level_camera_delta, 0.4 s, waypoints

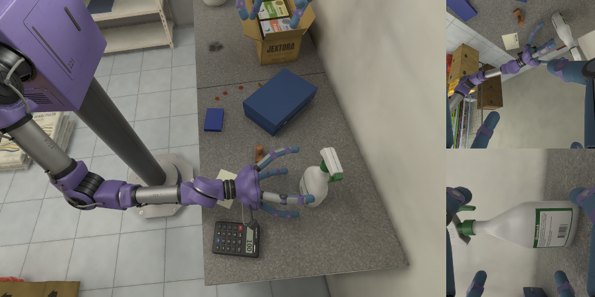R 153 686 264, 99 8 10, -12 71 70, 189, tips 0 -104 179, 104 0 179, 0 104 179, -104 0 179. L 87 360 585, -20 78 -60, 94 32 10, 113, tips 0 66 179, 144 0 160, 0 -66 179, -144 0 159. Camera 803, -8 86 50, 100 9 0

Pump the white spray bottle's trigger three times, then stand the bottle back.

R453478496501499499501t500499500i501501500m500502500r499500500 L500500500500500500499t500500500i502500498m500500500r497500497
